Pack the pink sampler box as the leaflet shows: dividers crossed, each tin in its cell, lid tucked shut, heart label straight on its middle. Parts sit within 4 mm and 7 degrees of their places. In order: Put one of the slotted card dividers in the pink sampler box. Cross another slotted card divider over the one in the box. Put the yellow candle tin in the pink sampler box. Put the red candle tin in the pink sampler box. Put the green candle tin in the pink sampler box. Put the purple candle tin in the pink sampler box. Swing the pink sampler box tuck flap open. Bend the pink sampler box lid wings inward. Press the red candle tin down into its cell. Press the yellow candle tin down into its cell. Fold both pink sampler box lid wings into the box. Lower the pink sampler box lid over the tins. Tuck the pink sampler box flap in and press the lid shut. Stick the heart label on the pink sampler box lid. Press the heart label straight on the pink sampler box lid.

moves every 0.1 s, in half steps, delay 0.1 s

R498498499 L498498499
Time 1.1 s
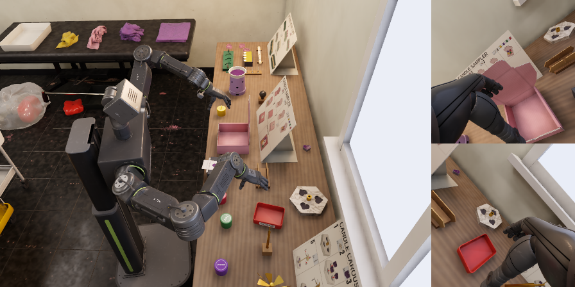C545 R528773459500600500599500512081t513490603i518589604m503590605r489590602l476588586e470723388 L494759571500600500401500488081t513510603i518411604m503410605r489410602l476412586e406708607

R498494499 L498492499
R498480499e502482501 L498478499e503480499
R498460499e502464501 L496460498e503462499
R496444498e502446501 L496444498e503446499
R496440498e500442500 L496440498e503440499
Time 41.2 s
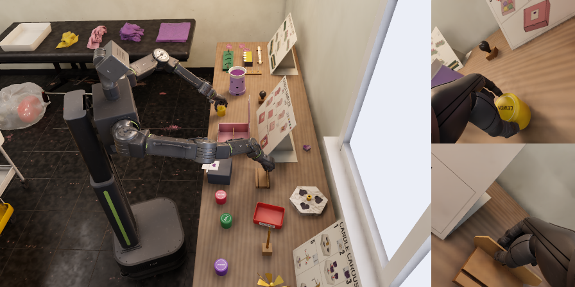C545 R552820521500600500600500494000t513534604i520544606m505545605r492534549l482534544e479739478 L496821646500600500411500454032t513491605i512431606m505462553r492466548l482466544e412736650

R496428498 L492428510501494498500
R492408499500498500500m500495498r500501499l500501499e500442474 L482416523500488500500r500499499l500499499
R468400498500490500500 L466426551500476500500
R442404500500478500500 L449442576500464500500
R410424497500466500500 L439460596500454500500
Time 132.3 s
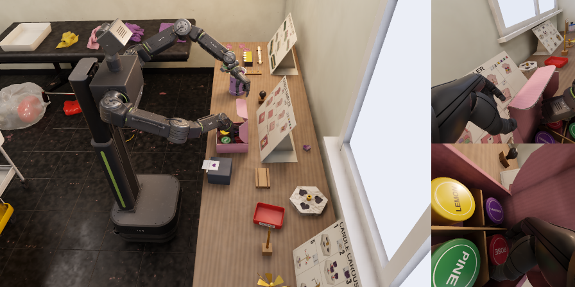C545 R520820576522594475575500567032t512509605i513569606m505538553r492534548l482535543e448748518 L525768608494591458416518550023t512485604i512436606m505463563r492467555l482467550e447704669

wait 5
Rt501507500i500494500r500501500
Rt501500500i500499500r500500499
Rt500499500i500501500r500499500
R496500498t500498500i500502500r500499500
Rt500498500i500502500
Rt500498500i500502500
hold
Rm500499503r500500502l500499502
Rm500500505r500501504
Rm500500505r500500504l501498505
Rm500500505
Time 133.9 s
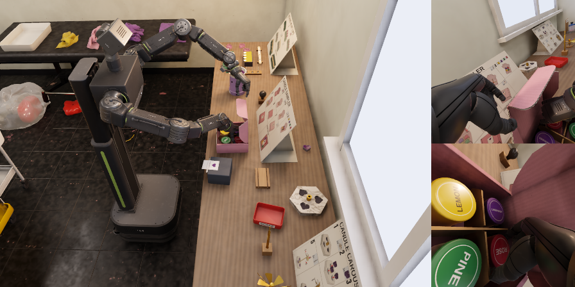C545 R519821576522594475574500567037t512505605i512573606m505537558r492534551l482534546e448748518 L525768608494591458416518550023t512485604i512436606m505463563r492467555l482467550e447704669

Rm500499504r500500502l500500503
Rm500499503r500500502l500500501
Rm500500502l500500502
R496492500r500500502l500500501
R496472500
R496448498e508466492
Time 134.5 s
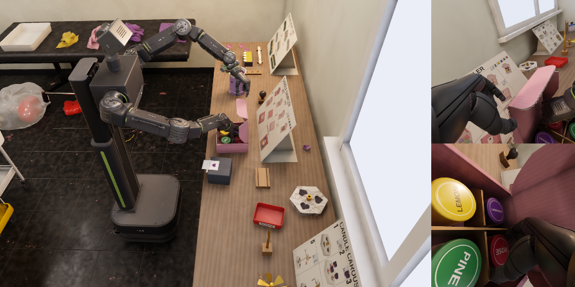C545 R519820576522594475574500567037t512505605i512573606m505537562r492534554l482533550e448747518 L525768608494591458416518550023t512485604i512436606m505463563r492467555l482467550e447704669

R496430498r500500501
R492420499
R474422505504498506500
R452436511511496511500
R422472520518492518500
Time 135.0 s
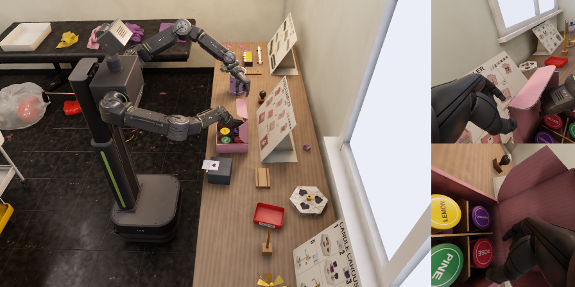C545 R517806576522595476574500567037t512505605i512573606m505537562r492534555l482533550e448738513 L525768608494591458416518550023t512485604i512436606m505463563r492467555l482467550e447704669

R406504534524488525500e487504464
R415520558527486529500e496514494
R438516576527486529500
R467508579524488525500
R485500567518492518500
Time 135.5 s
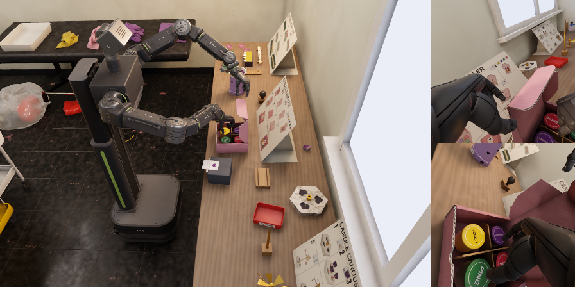C545 R502807587507600493569500573037t512505605i512573606m505537562r492534555l482533550e448740512 L525768608494591458416518550023t512485604i512436606m505463563r492467555l482467550e448704669

R494498541511494511500
R497498518
hold
hold
hold
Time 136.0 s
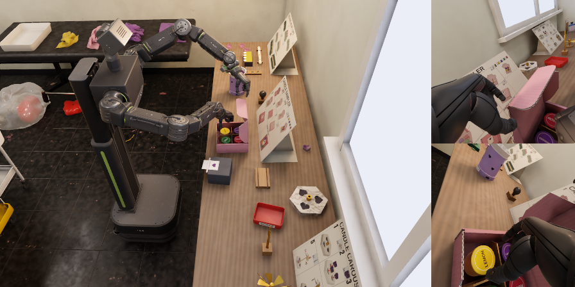C545 R501807594500600499566500575037t512505605i512573606m505537562r492534555l482533550e449741515 L525768608494591458416518550023t512485604i512436606m505463563r492467555l482467550e447704669

R496516498t500498500i500502500
R494534498
R492552499i500502500
R492560499
R494558498t501499500
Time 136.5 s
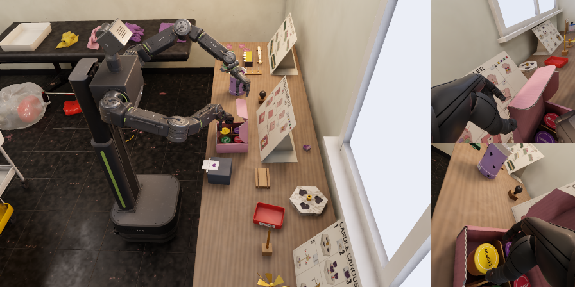C545 R501812594500600499566500575040t512504605i512575606m505537562r492534555l482533550e448745516 L525768608494591458416518550023t512485604i512436606m505463563r492467555l482467550e447704669

R496550500
R498532499
hold
hold
R496500498
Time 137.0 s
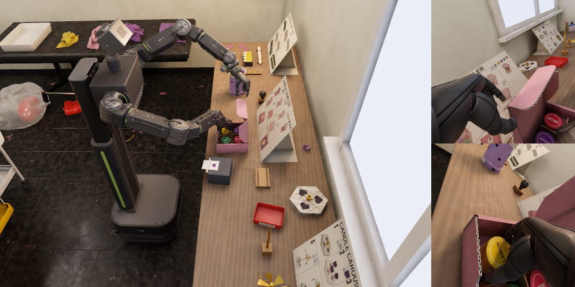C545 R501820594500600500566500575041t513503605i512575606m505537562r492534555l482533550e447749517 L525768608494591458416518550023t512485604i512436606m505463563r492467555l482467550e447704669

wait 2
Rt500504500i500496500
Rt500510500i500490500
Rt500511500i500489500
Rt500499500i500501500
Rt500502500i501497500m500500499r500500499
